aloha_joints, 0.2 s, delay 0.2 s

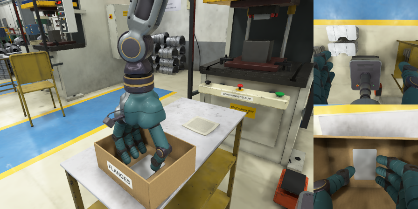R joints 38 53 -23 91 15 23 30, 460 -715 769, 1 0 -100, -4 -100 0, 63, tips 0 -48 232, 37 44 234, 0 44 234, -37 44 235. L joints -38 50 -28 101 4 38 105, 653 -6 1031, 0 0 -100, 0 -100 0, 202, tips 0 120 232, 37 -117 234, 0 -117 234, -37 -117 234. Torso joints 222. Camera 813 -346 1169, -70 -60 -39, -64 77 -4
[-0.665, 0.878, -0.495, 1.771, 0.067, 0.669, 1.828, 1.00, 0.000, 0.120, 0.232, 0.037, -0.117, 0.234, 0.000, -0.117, 0.234, -0.037, -0.117, 0.234, 0.658, 0.933, -0.401, 1.583, 0.266, 0.394, 0.519, 0.31, 0.000, -0.048, 0.232, 0.037, 0.044, 0.234, 0.000, 0.044, 0.234, -0.037, 0.044, 0.235, 0.222]

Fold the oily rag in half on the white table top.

[-0.666, 0.878, -0.495, 1.771, 0.067, 0.668, 1.828, 1.00, 0.000, 0.120, 0.232, 0.037, -0.117, 0.234, 0.000, -0.117, 0.234, -0.037, -0.117, 0.234, 0.585, 0.775, -0.462, 1.680, 0.235, 0.469, 0.535, 0.29, 0.000, -0.046, 0.232, 0.037, 0.043, 0.234, 0.000, 0.042, 0.235, -0.037, 0.042, 0.235, 0.222]
